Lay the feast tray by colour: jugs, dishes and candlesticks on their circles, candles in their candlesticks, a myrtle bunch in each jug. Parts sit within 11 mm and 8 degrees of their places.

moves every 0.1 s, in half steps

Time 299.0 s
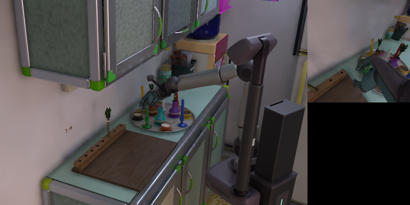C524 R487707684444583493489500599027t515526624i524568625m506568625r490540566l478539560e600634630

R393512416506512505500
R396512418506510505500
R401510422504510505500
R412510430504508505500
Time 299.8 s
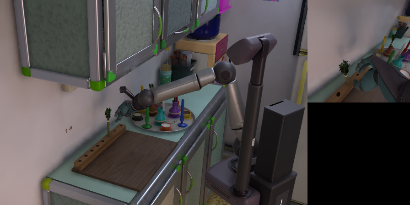C524 R459710664441581501497496600027t515526624i524568625m506568625r490540566l478539560e576640636

R489500491
hold
hold
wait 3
R501498498
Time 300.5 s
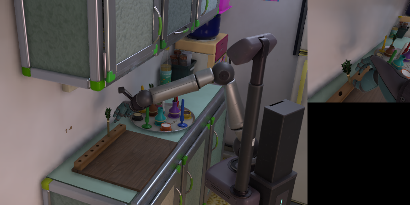C524 R458711663441581501497496600027t515526624i524568625m506568625r490540566l478539560e575641636

R494502498
R484508498
R473514499
R467518500
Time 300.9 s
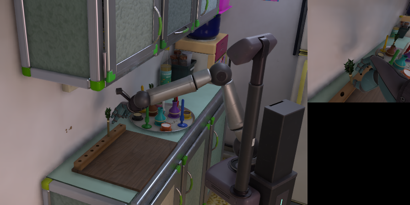C524 R455712663441581501497496600027t515526624i524568625m506568625r490540566l478539560e572642637

R468516498
R474516498t500504500i500496500m500495500
R481510498
R488506499t500504500i500495500m500495500
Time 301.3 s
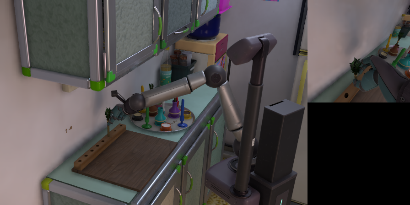C524 R450715663441581501497496600020t515529624i524565625m506564625r490540566l478539560e567645638

Rt500504500i500495500m500495500
Ri500495500m500495500
Rt500503500i500495500m500495500
Rt500504500i500495500m500495500
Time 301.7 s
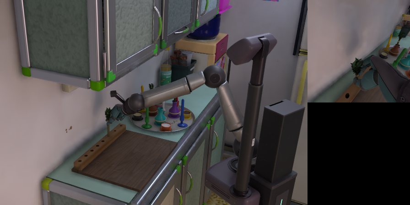C524 R449715663441581501497496600011t515532624i524559625m506558625r490540566l478539560e566645638

Rt500504500i500495500m500495500
Rt500504500i500495500m500495500
Rt500499500i500494500m500495500
Rt500503499i499498499m500498499
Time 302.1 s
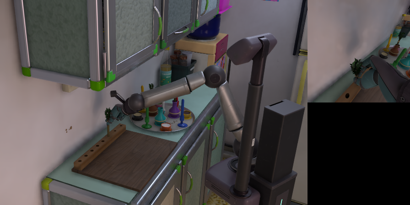C524 R449715663441581501497496600006t515533625i524554626m506553626r490540566l478539560e566645638

Rt500505498r500500498l501500498
Rr500500497
Rt500505499l501500497
Rr500500497
hold
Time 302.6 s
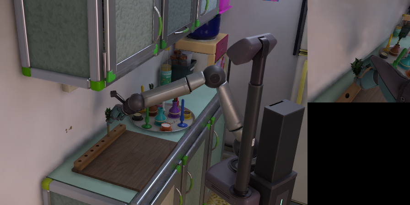C524 R449715663441581501497496600006t515534624i523556625m506555625r490540563l479539557e566645638

Rr500501498l500501498
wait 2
R503490500
R503478500
R503454500
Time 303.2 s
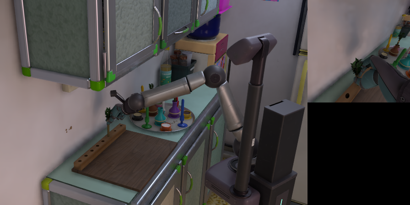C524 R449715663441581501497496600006t515534624i523556625m506555626r490541561l479540555e566645638

R503428500
R512416507
R526416515500502500500
R553428533500506500500
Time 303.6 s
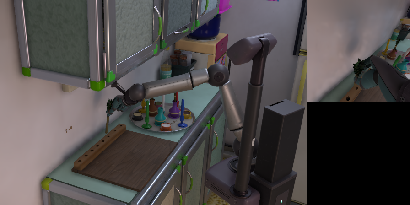C524 R451702664441581501497496600005t515535624i523556625m506555626r490541561l479540555e571643637

R578438547499512502500
R599450561499518502500
R611462572500522500500
R616474576500526500500
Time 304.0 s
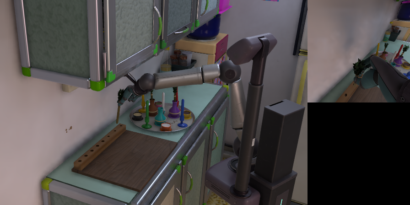C524 R465693673441581506505497600005t515535624i523556625m506555626r490541561l479540555e583638635

R618480580500528500500
R618484580500530500500
R616486586501532498500
R609490591501532498500
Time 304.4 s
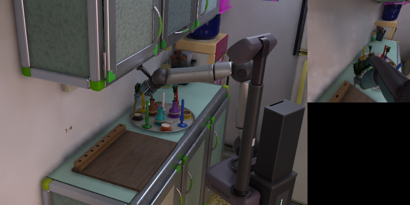C524 R484691687443581516522497598005t515535624i523556625m506555626r490541561l479540555e594635630

R603492599500532500500
R595494603500530500500
R591498605500528500500
R583498599500524500500
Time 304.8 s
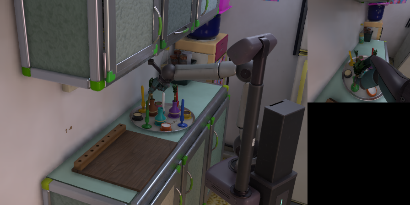C524 R501690704447581525539497592005t515535624i523556625m506555626r490541561l479540555e599634629

R573500589500518500500
R558502572500512500500
R544502554
R530502536500504500500
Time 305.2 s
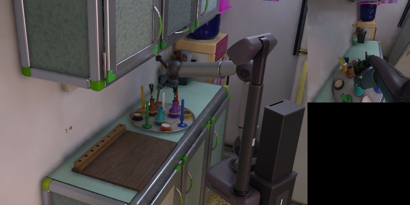C524 R511690718449581530546497588005t515535624i523556625m506555626r490541561l479540555e600634629

R518502519
R511502509
hold
hold
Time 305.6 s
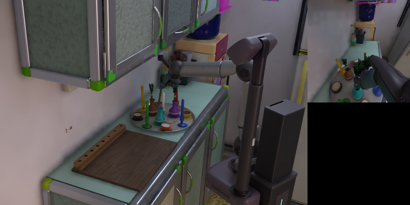C524 R513691720449581530547497588005t515535624i523556625m506555626r490541561l479540555e600634629

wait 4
R500498500500500497500
R499502502493500487500
R496504502489500479500
R498508503490500480500
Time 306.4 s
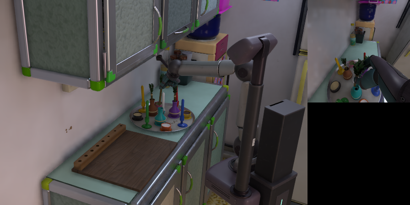C524 R513691720454584528547497588005t515535624i523556625m506555626r490541561l479540555e598635631

R499508502494500488500
R503512500
R503518500
R503530500
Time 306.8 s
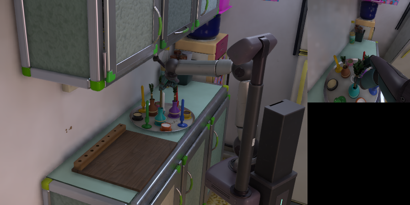C524 R513693721459588525547497588005t515535624i523556625m506555626r490541561l479540555e596635633

R503540500
R503556500
R503568500
R503578500
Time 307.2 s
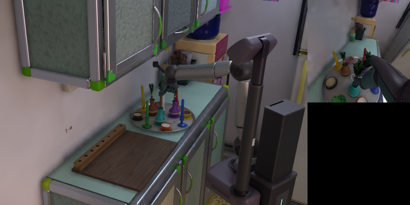C524 R513702721459588525547497588005t515535624i523556625m506555626r490541561l479540555e594636634

R504576501
R506564502496500502500
R506544505495500504500
R506528505495500504500
